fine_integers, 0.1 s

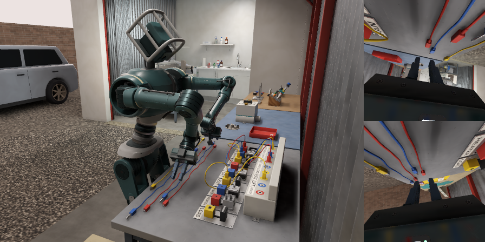R 279 -230 76, 2 -76 -65, 100 1 1, 24. L 273 314 73, 0 77 -64, -100 -1 -1, 24. Base. Camera 695 -1114 603, -39 88 -28, 91 41 1
27935,-23043,7646,16987,17133,-7703,2376,27285,31368,7334,-17160,16856,7895,2376,0,0,0

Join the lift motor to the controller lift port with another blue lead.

25558,-23823,5444,16770,16853,-8063,2376,25009,32675,5147,-16931,16696,8200,2376,-2,-1,0
